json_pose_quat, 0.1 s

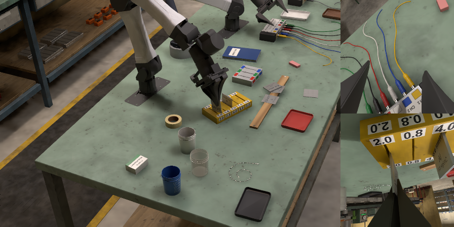R 373 -313 64, 65 -20 -73, 29 96 0, 1. L 285 299 106, 84 -9 -54, -44 -69 -57, 75. Camera 1141 -1483 1016, -52 63 -58, 80 60 -7
{"right": {"position": [0.373, -0.313, 0.064], "rotation": [0.362, 0.136, 0.921, -0.054], "gripper": 0.001}, "left": {"position": [0.285, 0.299, 0.106], "rotation": [0.151, -0.800, 0.362, -0.455], "gripper": 0.075}}

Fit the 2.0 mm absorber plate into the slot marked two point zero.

{"right": {"position": [0.371, -0.313, 0.064], "rotation": [0.367, 0.135, 0.919, -0.052], "gripper": 0.000}}
